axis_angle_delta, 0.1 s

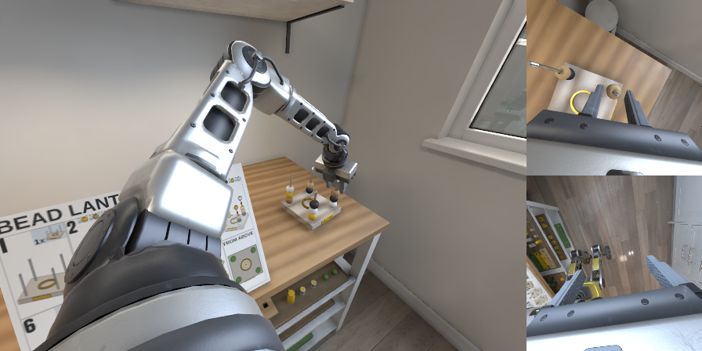R 305 -352 446, 0 0 -100, 0 -100 0, 110. L 554 441 113, 39 12 -91, 29 -96 0, 39. Base. Head 62 30. Camera 83 80 466, 41 77 -50, 88 -47 0

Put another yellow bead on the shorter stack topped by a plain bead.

right position: 0.0 0.0 0.0
left position: -0.7 0.6 4.3; rotation: 0.00 -0.05 1.00 2.5
head: -0.1 0.0
